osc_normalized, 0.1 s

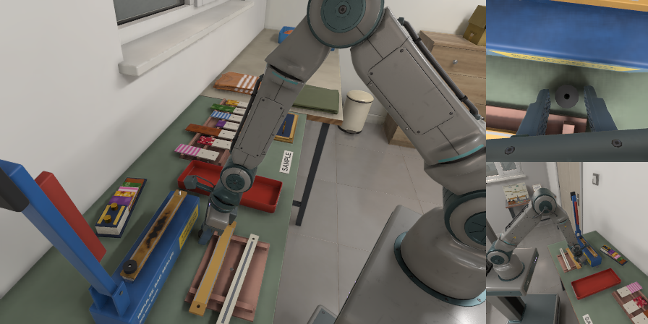R 526 173 16, 28 20 -94, 59 -80 1, 38. Base. Camera 179 515 609, 47 -65 -59, -78 -62 7

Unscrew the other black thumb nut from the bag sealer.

[0.001, 0.000, 0.069, 0.000, 0.001, 0.014, 0.25, 0.000, 0.000, 0.000]
